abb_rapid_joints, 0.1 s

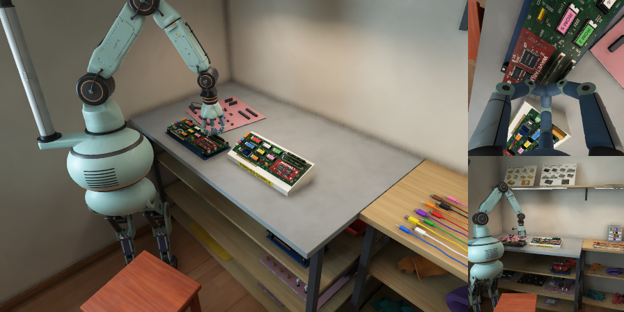R joints 90 34 119 16 28 -50, -22 -429 73, 0 0 -100, 58 -81 0, 0, tips 0 -8 133, 7 4 133, -6 4 134. Torso joints 281. Base. Camera -1304 -469 805, 83 -2 -55, -7 -100 -6
MoveAbsJ [89.6,33.9,119.3,16.2,27.9,-49.6], vmax, fine, tool0;
g_MoveTo 0.0;
Set_thumb [0.0,-7.5,133.2];
Set_index [7.0,4.0,133.4];
Set_middle [-5.7,3.6,133.9];
Set_torso [280.9];
Set_base [0.0,0.0,0.0];

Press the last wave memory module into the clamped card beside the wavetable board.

MoveAbsJ [89.5,35.3,120.1,17.5,25.8,-51.1], vmax, fine, tool0;
Set_thumb [0.0,-4.7,131.6];
Set_index [2.2,1.9,130.4];
Set_middle [-0.3,0.8,130.2];
